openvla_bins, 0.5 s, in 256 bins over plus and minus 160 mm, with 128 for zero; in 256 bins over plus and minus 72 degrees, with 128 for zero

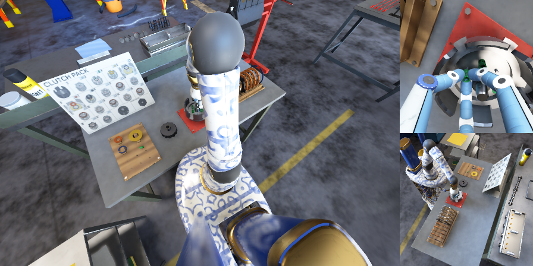R 6 -167 764, 10 40 91, -82 56 -15, 6, tips 0 -12 146, 10 5 147, -9 5 147. Base. Camera 688, 0 -47 -88

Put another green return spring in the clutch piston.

128 131 134 128 128 128 0 128 128 128 128 128 128 126 128 128 128 128 128
